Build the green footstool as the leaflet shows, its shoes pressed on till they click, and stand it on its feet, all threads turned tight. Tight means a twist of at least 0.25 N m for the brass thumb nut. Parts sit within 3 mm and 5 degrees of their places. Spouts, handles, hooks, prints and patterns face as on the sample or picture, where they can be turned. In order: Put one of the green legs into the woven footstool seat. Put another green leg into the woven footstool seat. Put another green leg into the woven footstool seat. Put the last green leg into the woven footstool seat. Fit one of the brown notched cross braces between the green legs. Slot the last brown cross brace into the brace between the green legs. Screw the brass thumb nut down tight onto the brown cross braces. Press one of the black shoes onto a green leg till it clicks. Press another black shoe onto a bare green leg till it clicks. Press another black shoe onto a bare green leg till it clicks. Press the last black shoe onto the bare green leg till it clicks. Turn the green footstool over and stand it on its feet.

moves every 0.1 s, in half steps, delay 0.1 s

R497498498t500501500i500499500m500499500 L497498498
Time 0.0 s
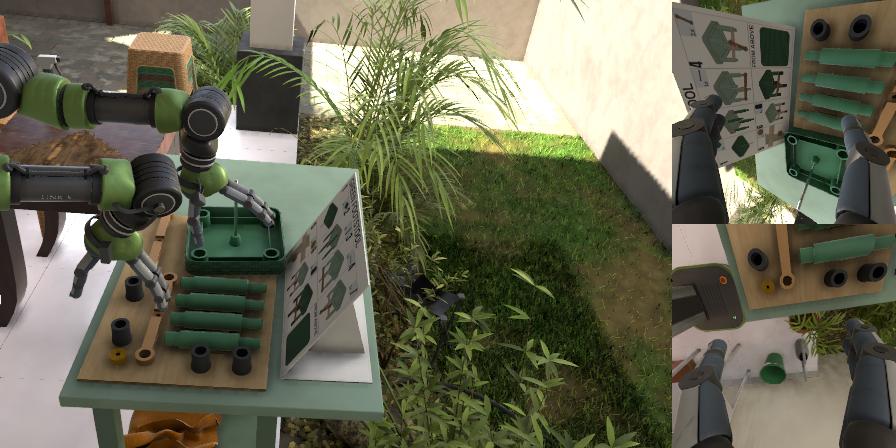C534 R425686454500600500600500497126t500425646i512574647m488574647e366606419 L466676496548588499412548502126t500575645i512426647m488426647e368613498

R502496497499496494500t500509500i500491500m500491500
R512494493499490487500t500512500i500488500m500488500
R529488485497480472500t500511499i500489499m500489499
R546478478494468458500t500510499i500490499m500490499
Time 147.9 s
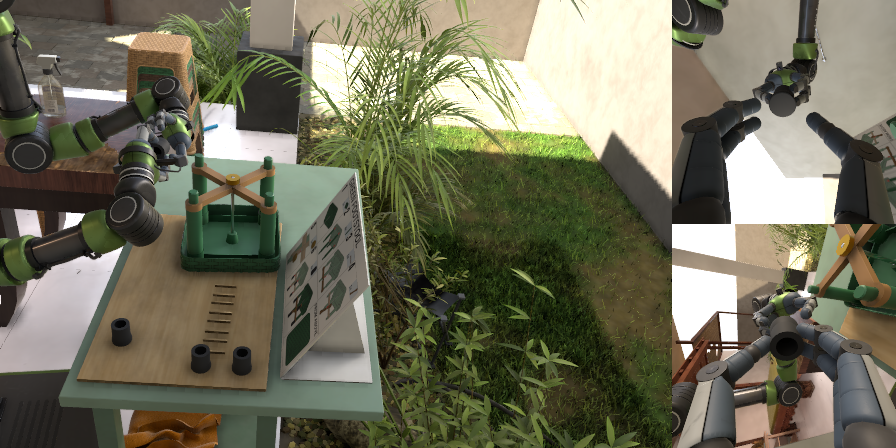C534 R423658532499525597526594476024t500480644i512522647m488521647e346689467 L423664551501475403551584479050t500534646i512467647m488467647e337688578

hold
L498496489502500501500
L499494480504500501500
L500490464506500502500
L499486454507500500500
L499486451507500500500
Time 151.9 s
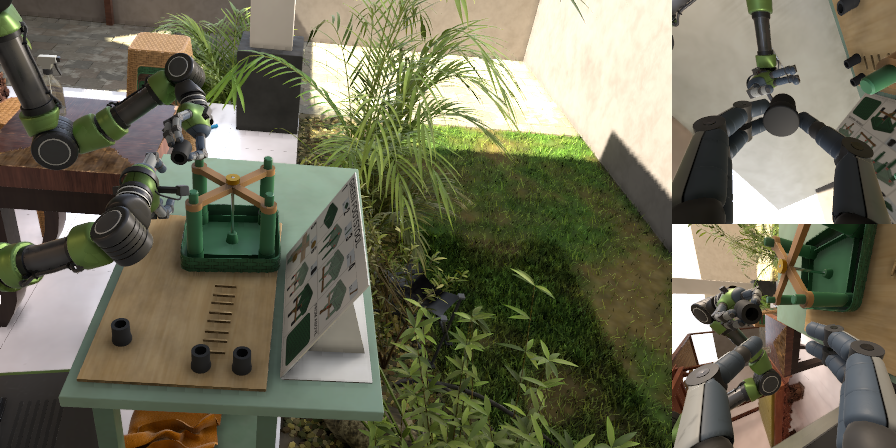C534 R429668515509546588514587453048t500467645i512532647m488532647e347689468 L433665549498510401559581507028t500522644i512477646m488476646e353686582

R558608402437536526500 L590516581585506480500
R556606400436536527500 L589514580587506481500
R556604398438536529500 L587512579588508483500
R554604397438536529500 L585510578588510486500
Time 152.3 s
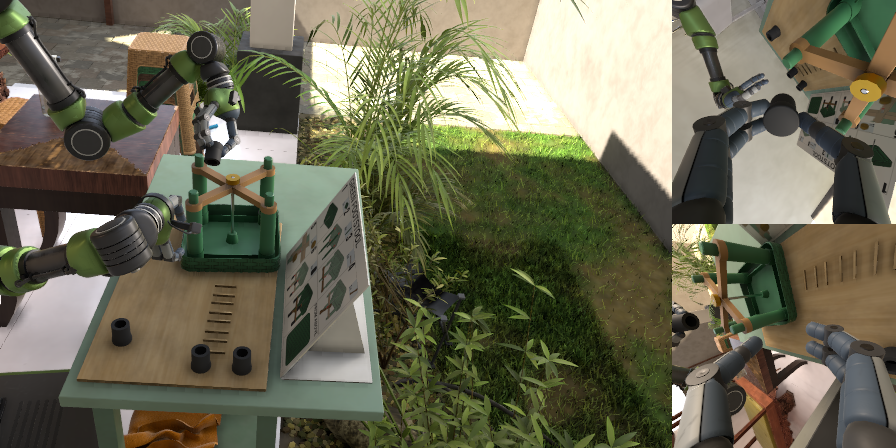C534 R439685500515573567492568427048t500467645i512532647m488532647e351689467 L447669563498552414568563537028t500522644i512477646m488476646e371679586

R553604394438536529500 L584508577588510491500
R553604394438536529500 L582508576589510492500
R549600396439534527500 L577510572587510495500
R545592403442532526500 L572512569584510496500
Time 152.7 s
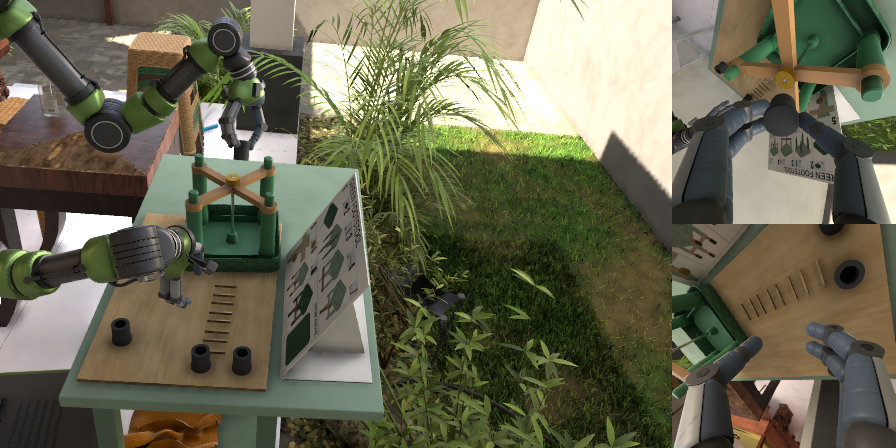C534 R449704482511594533466535413048t500467645i512532647m488532647e357688466 L463672577500587451575533558028t500522644i512477646m488476646e383672584

R536574421451526520500 L560516559573508498500
R525554440462520513500 L546520547560506499500
R514532464477512506500 L531520530542504499500
L516520515
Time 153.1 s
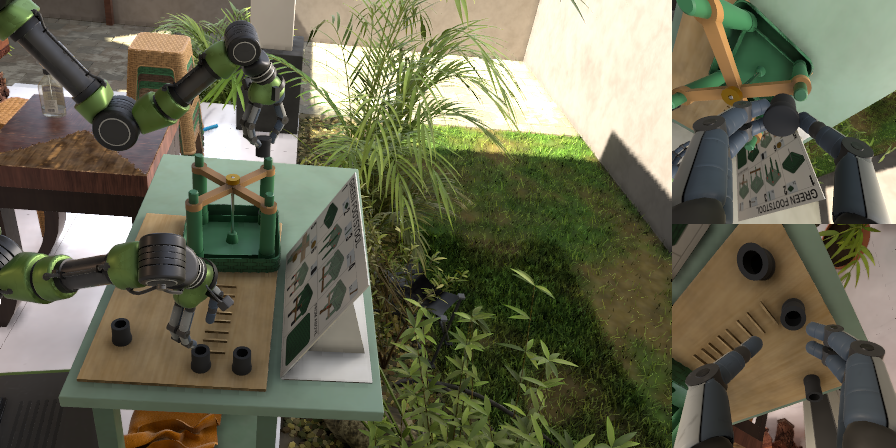C534 R455717468501600505450505414048t500467645i512532647m488532647e363688465 L473675589499599489578507562028t500522644i512477646m488476646e389669579

hold
L500508500
hold
hold
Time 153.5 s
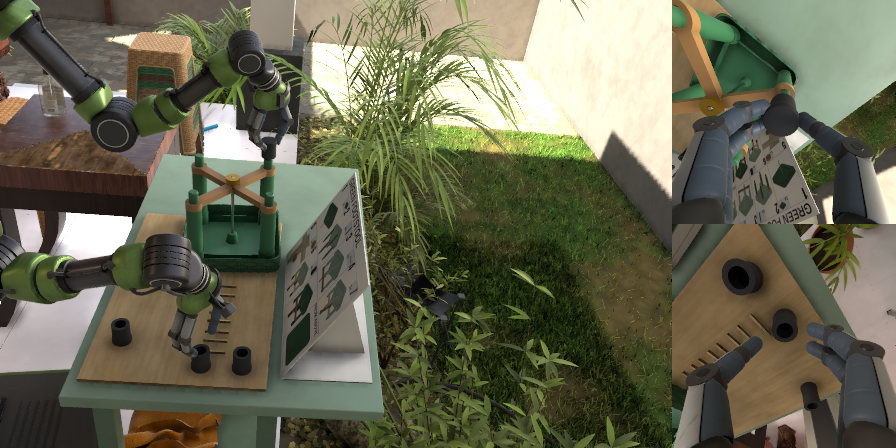C534 R456719466500600500447500415048t500467645i512532647m488532647e364688465 L475677591500600499578501562028t500522644i512477646m488476646e389669578

hold
hold
R498508499 L498500499502500501500
R498518499 L498502499501500503500t500473488
R498532499 L499508502499500504500
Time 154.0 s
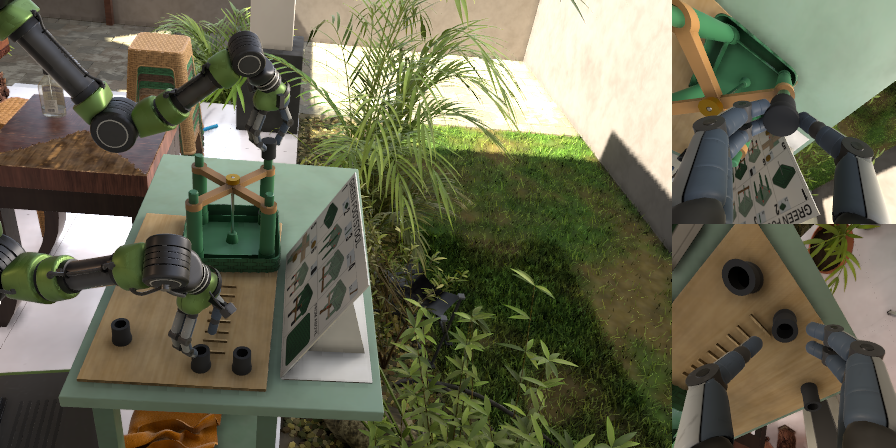C534 R456720466500600500447500415048t500467645i512532647m488532647e364688465 L475678591500600500578501562028t500522644i512477646m488476646e389669578

R498540499 L499516502
R498542499 L497526501
R498538499t500504500i500495500m500496500 L498534499499500502500
R498530499t500505500m500495500 L497538498
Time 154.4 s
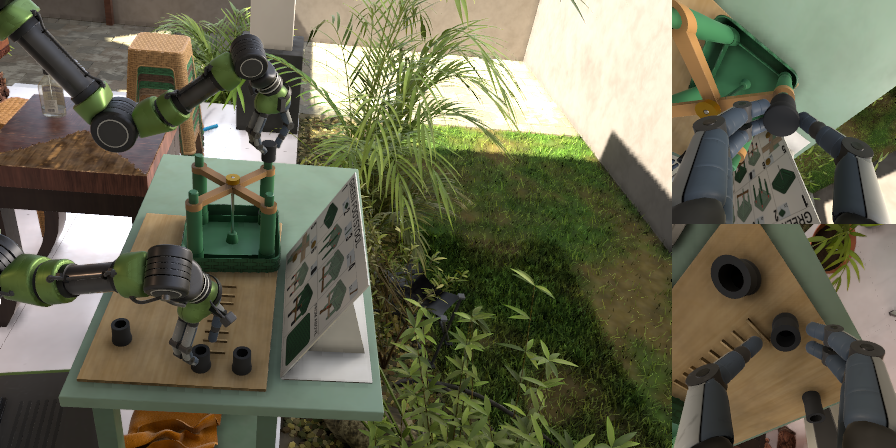C534 R456725466500600500447500415048t500467645i512532647m488532647e363688465 L475680592498600499578502562028t500522644i512477646m488476646e389669578

R498520499t500505500i500494500m500495500 L497538498
R498510499500500500500t500505500i500494500m500495500 L497536498
Rt500505500i500494500m500495500 L497532498
Rt500505500i500494500m500495500 L497526498
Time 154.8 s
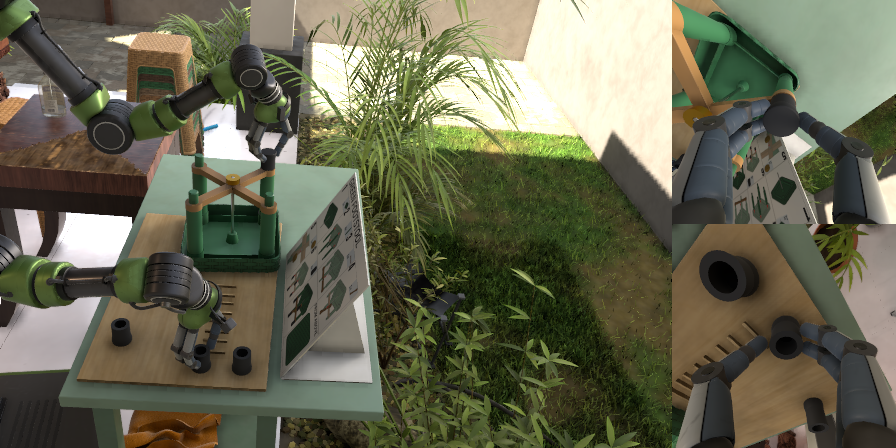C534 R456729466500600500447500415035t500474646i512525647m488526647e362688465 L475686592498600499578503562028t500522644i512477646m488476646e387671578

Rt500505500i500494500m500495500 L497526498
Rt500501500i500499500m500495500 Lt500471486i500523491m500524491
Rm500495500 L498526499
Rt500512496i500490497m500492497
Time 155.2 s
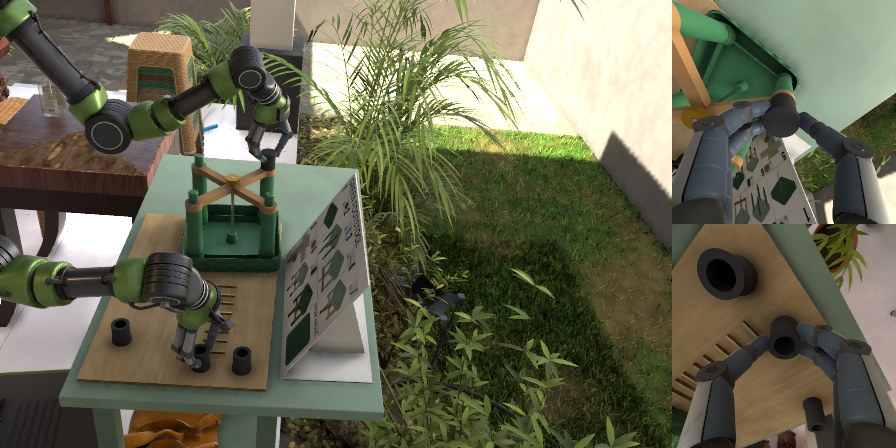C534 R455728466500600500447500415029t500476646i512522647m488521647e362688465 L475686592498600499578502562028t500522644i512477645m488476645e386671578

Rt500524490i500481493m500484494
Rt500524490i500481493
Ri500481493m500483494
hold
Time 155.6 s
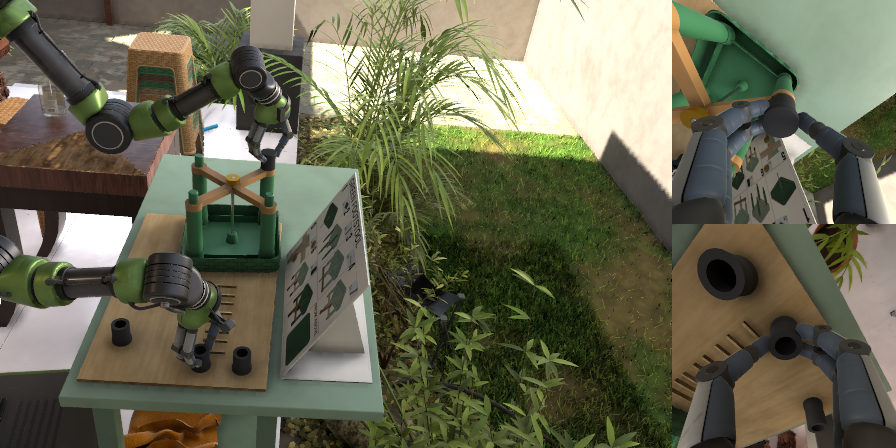C534 R456729466500600500447500415025t500479645i512521647m488520647e362688465 L476686592498600498578502562028t500521643i512476645m488476645e387671578

Rt500521492
hold
R503500499
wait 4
R500492500 L495520497
R501478503502500501500 L495514497t500479492i500518495m500519495
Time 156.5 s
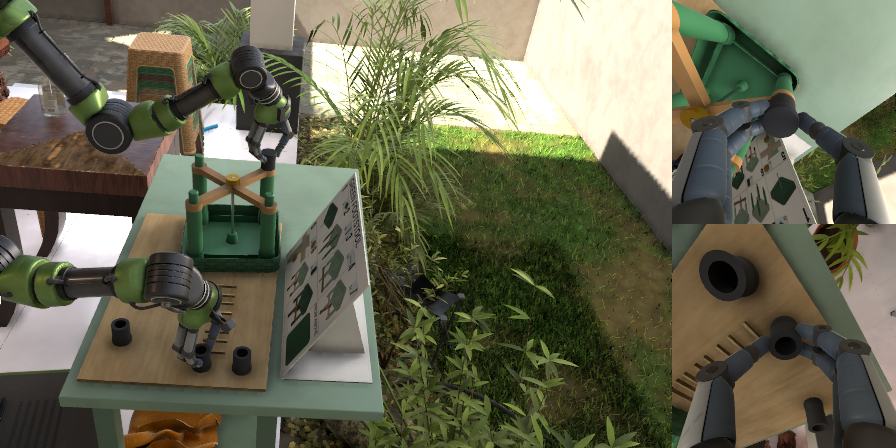C534 R456729466500600500447500415025t500479645i512521647m488520647e363688465 L476686592498600498578502562028t500521643i512477645m488476645e387671578

R507458512513500502500 L495508497t500493498i500506499m500507499
R512438525527500503500 L497502498t500501500i500499500m500499500
R521422545547502505500 L497498498t500501500i500498500m500498500
R529410562564502504500 L497492498t500502500i500497500m500497500
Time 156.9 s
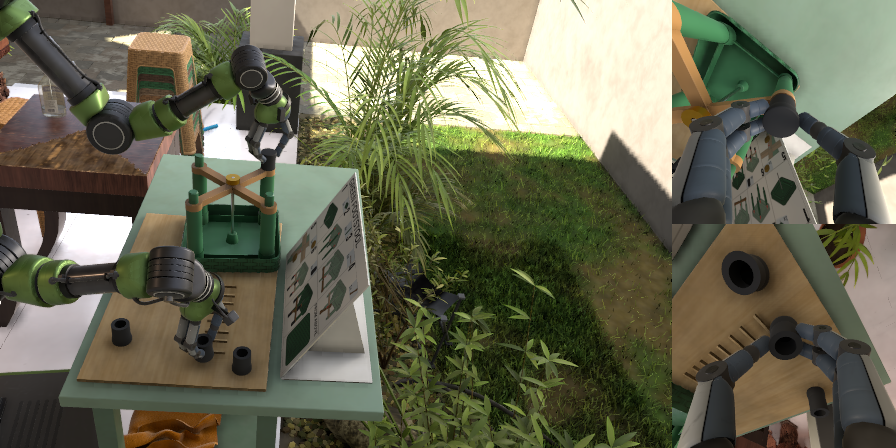C534 R457724468499600505447504415025t500479645i512521647m488520647e364688465 L476686592498600498578503562031t500523643i512475645m488475646e387671578

R533406574578502506500 L496478495t500503500i500497500m500497500
R535404578587502507500t500524490i500478492m500480492 L498462492496500499500t500510501i500492501m500493501
R534404580590502509500t500527488i500476490m500478491 L499444480483500496500i500494501
R534404580592502510500t500529486i500474489m500476489 L500434464469500492500m500496501
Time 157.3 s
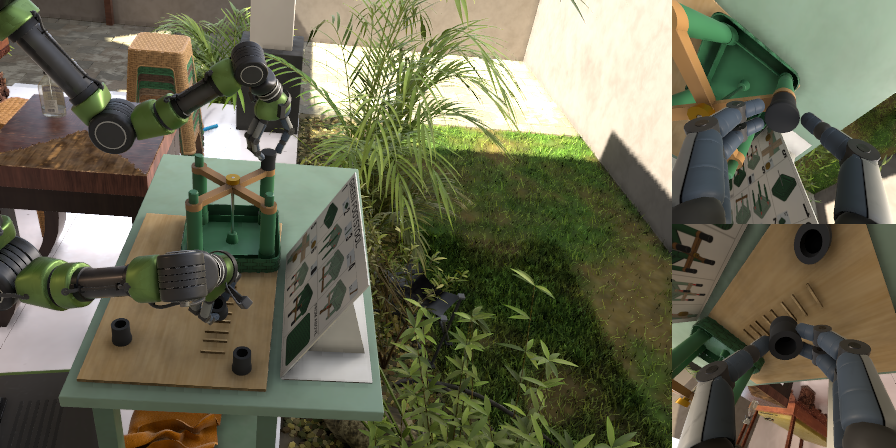C534 R462708481497589545446537424025t500479645i512521647m488520647e372686462 L475683591497600498578504562044t500530644i512469646m488469646e388670578

R534402580593502511500 L499430444448500487500t500503501
R534402580592502513500 L497432424430500483500
R534402580593502516500 L495434410417500481500
R534402580592500517500 L493432402411502482500
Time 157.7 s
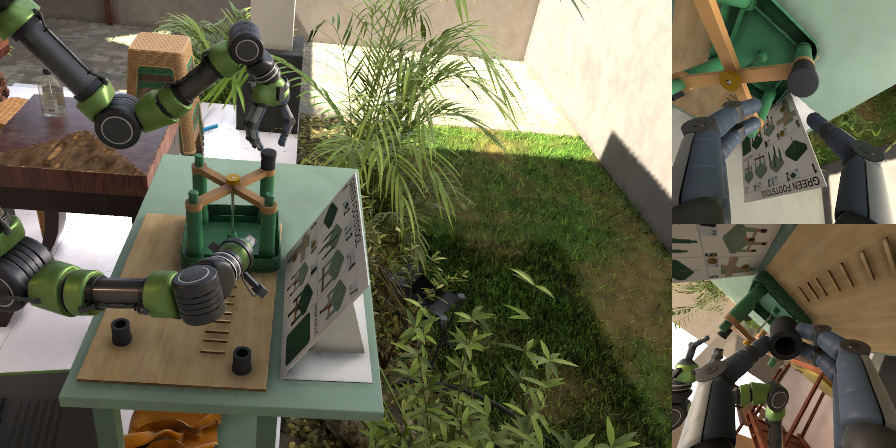C534 R467694493493562578443562446024t500479644i512521647m488520646e377684460 L476674584503597476579512560050t500534645i512467646m488466647e390668581

R534400580591500519500 L492432396407502484500
R534400580591498519500 L490432395405502488500
R533400581589498521500 L490432395405502488500
R530402582584498522500 L490432395408502490500
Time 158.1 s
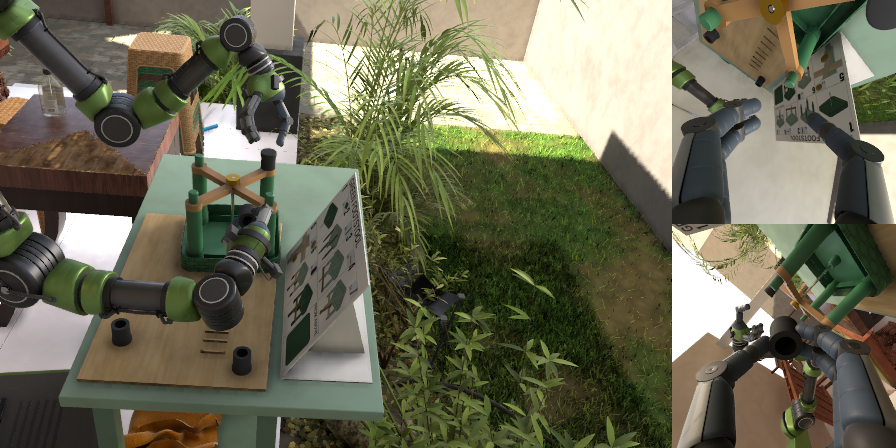C534 R473676508488512599435574483024t500479644i512521647m488520646e381683462 L475662566511571430581534547051t500534645i512467646m488466647e388669585

R523412582571498520500 L491446398421502493500
R514426576556498517500 L493460405437502494500
R507446562537498510500 L496480423459502497500
R501466546 L500494442
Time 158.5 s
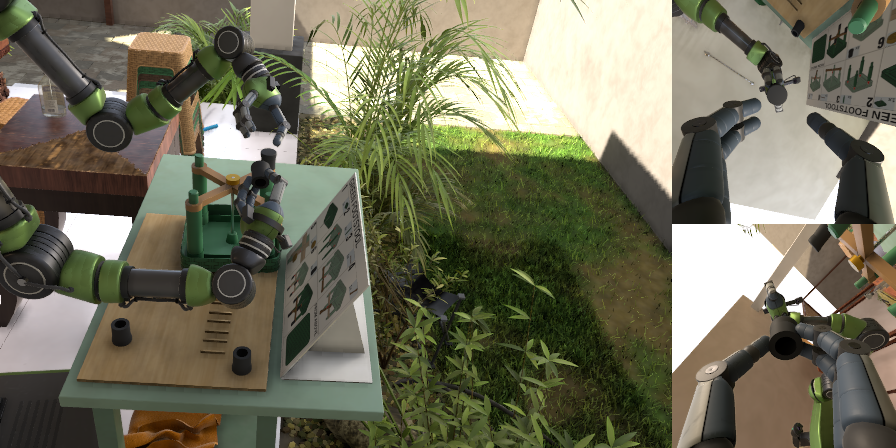C534 R477663520488478597429570507024t500479644i512521647m488520646e384682467 L474654552512540409583546531051t500534645i512467646m488466647e383673585

R498482528t500524490i500478491m500480492 L500500464
Rt500520493i500481493m500483494
Rm500483493
R497498498
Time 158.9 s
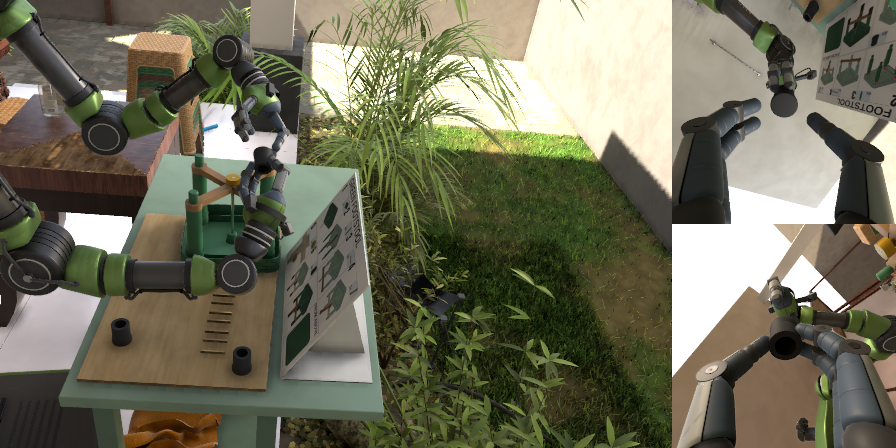C534 R477659526488469594427567513025t500479645i512521647m488520646e384682469 L475653545512531406584548526051t500534645i512467646m488466647e381674583

hold
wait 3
R496498495
hold
hold
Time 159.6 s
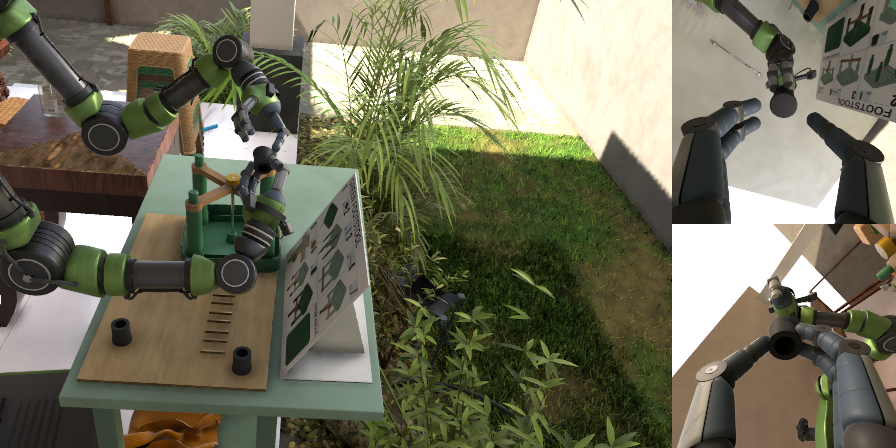C534 R477658526488469594427567513025t500478645i512520647m488520646e384682469 L475653545512531406584548526051t500534645i512467646m488466647e381674583

hold
hold
L499502490
L502504479
L503508466
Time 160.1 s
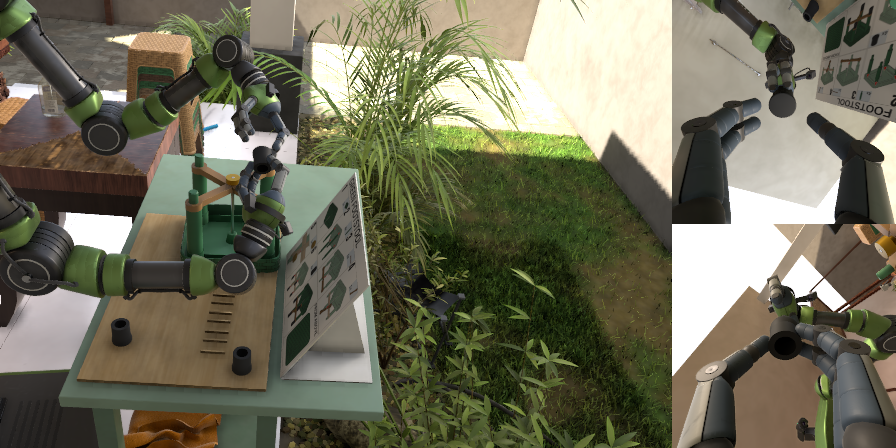C534 R477658526488469594427567513025t500478645i512520647m488520646e384682469 L475653545512531406584548526051t500534645i512467646m488466647e381674583

L504512454503502499500
L503512452
L504512454t500496500i500504500m500505500
L503508466t500495500i500505500
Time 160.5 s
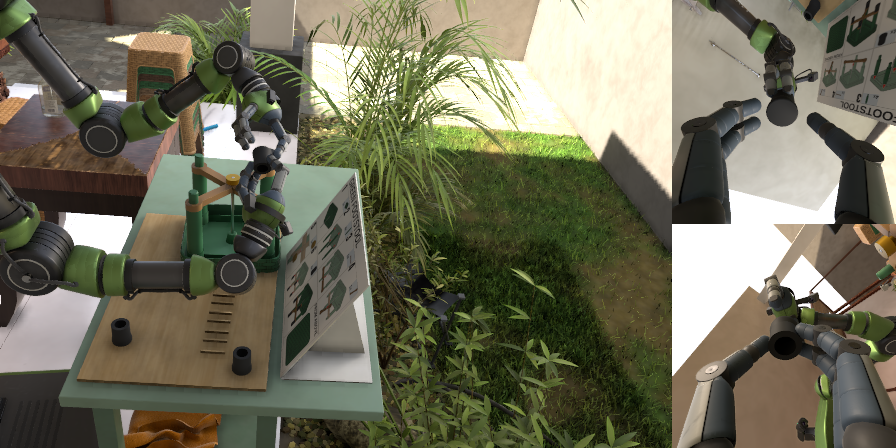C534 R477658526488469594427567513025t500478645i512520647m488520646e384682469 L475655539511532406584547526050t500534645i512467646m488467647e381674580

L500506478t500495500m500505500
L499502487t500495500i500505500m500506500
Lt500495500i500505500m500506500
Lt500495500i500505500m500506500
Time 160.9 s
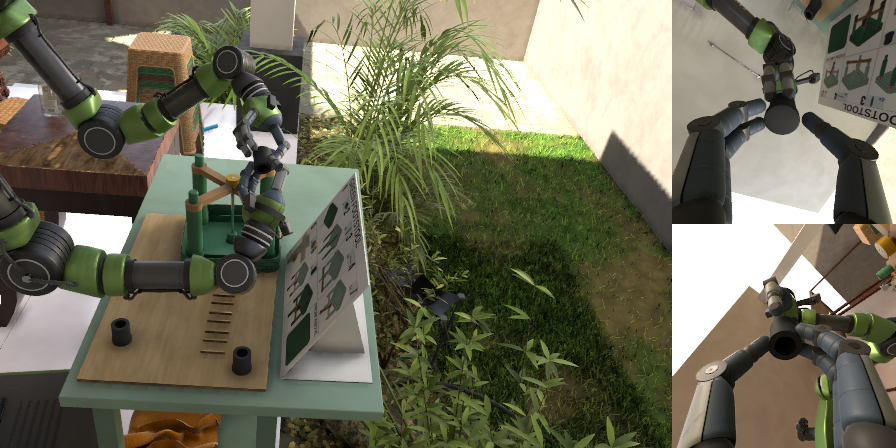C534 R477658526488469594427567513025t500478645i512520647m488520646e384682469 L476656535511532406584547526038t500528645i512473646m488473647e381675579

Lt500495500i500505500m500502500
Lt500499500i500500501
Lt500489497i500508498m500510497
Lt500477491i500518494m500520493
Lt500469485i500525490m500526490
Rt500516495i500485495m500487496 Lt500471486
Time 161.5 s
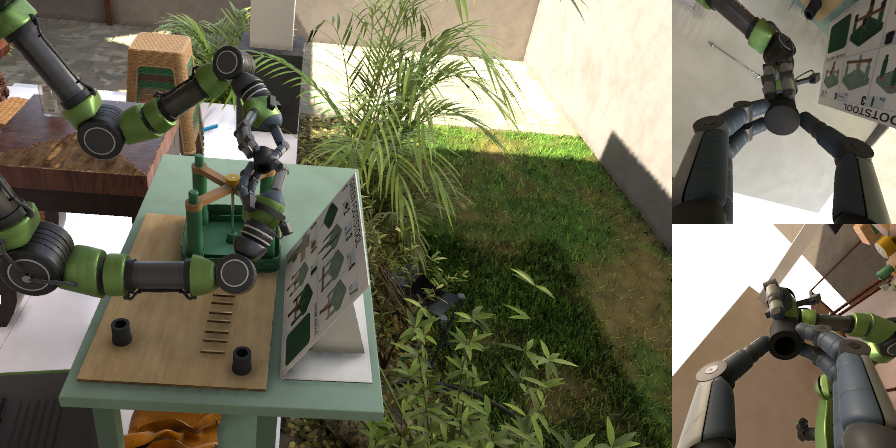C534 R477658526488469594427567513025t500478645i512520647m488520646e384682469 L476656535511532406584547526030t500523645i512477646m488476647e381675579

Rt500505499i500495499m500495499 Lm500527490
Rt500499500i500501500m500501500 Lt500472487i500525491
Rt500498500i500502500m500502500
Rt500497500i500503500m500503500
Rt500497500i500504500m500504500
Rt500491500i500511500m500510500
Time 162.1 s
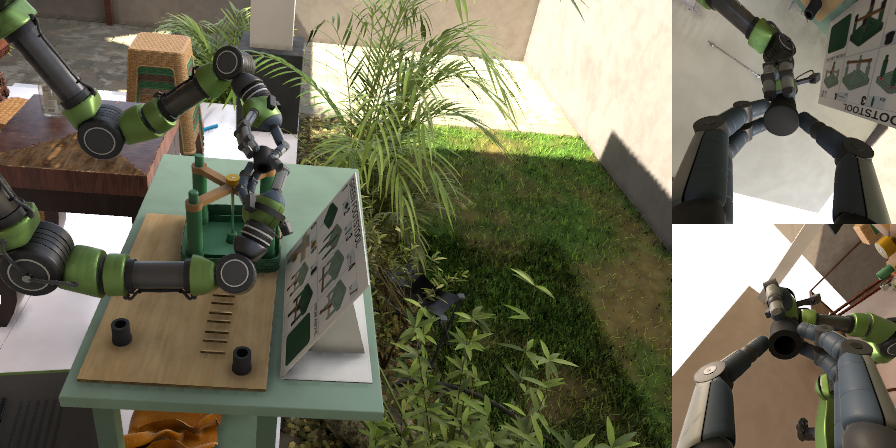C534 R477658526488469594427567513031t500475645i512523647m488522647e384682469 L476656535511532406584547526029t500522644i512477646m488476647e381675579

Rt500493500i500508500
Ri500505499m500506500
hold
hold
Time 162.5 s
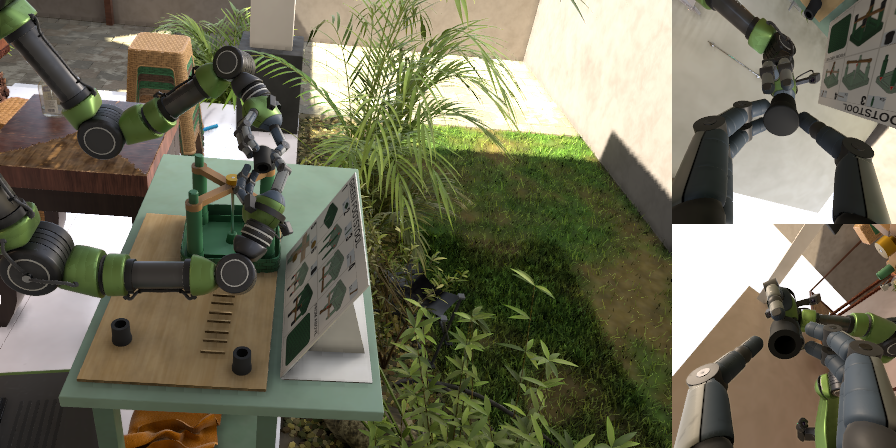C534 R477658526488469594427567513046t500468645i512531647m488531647e384682469 L476656535511532406584547526029t500522644i512477646m488476647e381675579

R499500494
R498500492
R499504480
R500512467497500501500 L496500499502500501500
R504526447487502498500 L489504509510500499500
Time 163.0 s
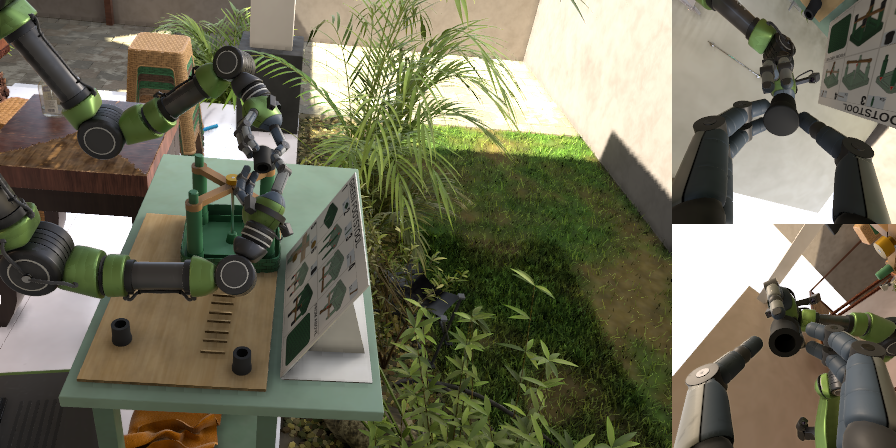C534 R477659525488469594427567513048t500467645i512532646m488532647e384682469 L476656535511532406584547526029t500522644i512477646m488476647e381675579

R503542430473504494500 L478508522520500499500
R503562418453506491500 L459518547538502496500
R500578413434506488500 L440526569554504498500
R498588412421506486500 L423534588569506497500
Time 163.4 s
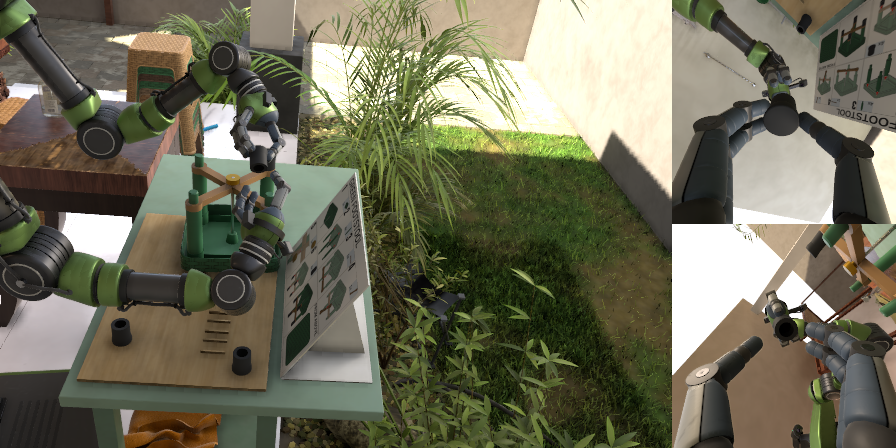C534 R478666515489484598429571504048t500467645i512532646m488532647e384682466 L473658540511543410585543531029t500522644i512477646m488476647e380675579

R496592411413506486500 L412538600578508499500
R495594410410508488500 L407540609582508499500
R495596410408508490500 L402538613584508500500
R493596412407506492500 L399538613583506505500
